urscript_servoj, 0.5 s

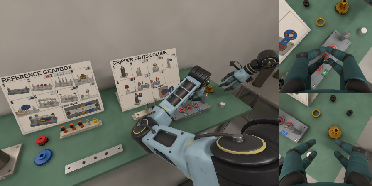R joints 53 88 -64 127 -102 53 -82, 448 -285 109, 41 26 -88, 54 -84 0, 46, tips 19 -32 131, 19 31 131, -19 31 131, -19 -31 131. L joints 48 18 -61 110 -136 86 -69, 449 -52 101, 30 -37 -88, -77 -63 0, 0, tips 19 6 128, 19 -5 128, -19 -11 131, -19 12 131. Torso joints 656. Base. Camera 71 406 588, 70 -27 -66, -38 -93 -3
servoj([0.9232, 1.5322, -1.1256, 2.2135, -1.7864, 0.9248, -1.4290]) # right
rq_move(149) # right
set_thumb([0.019, -0.032, 0.131]) # right
set_index([0.019, 0.031, 0.131]) # right
set_middle([-0.019, 0.031, 0.131]) # right
set_ring([-0.019, -0.031, 0.131]) # right
servoj([0.8394, 0.3225, -1.0640, 1.9175, -2.3761, 1.5000, -1.1978]) # left
rq_move(255) # left
set_thumb([0.019, 0.006, 0.128]) # left
set_index([0.019, -0.005, 0.128]) # left
set_middle([-0.019, -0.011, 0.131]) # left
set_ring([-0.019, 0.012, 0.131]) # left
set_torso([0.656])
set_base([0.000, 0.000, 0.0000])

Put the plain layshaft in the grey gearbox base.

set_thumb([0.019, -0.031, 0.131]) # right
set_middle([-0.019, 0.032, 0.131]) # right
set_ring([-0.019, -0.032, 0.131]) # right
servoj([0.8289, 0.3269, -1.0749, 1.9099, -2.3869, 1.4810, -1.2007]) # left
set_thumb([0.019, 0.002, 0.126]) # left
set_index([0.019, 0.002, 0.124]) # left
set_middle([-0.019, 0.004, 0.124]) # left
set_ring([-0.019, -0.004, 0.124]) # left
set_base([0.000, 0.000, 0.0002])
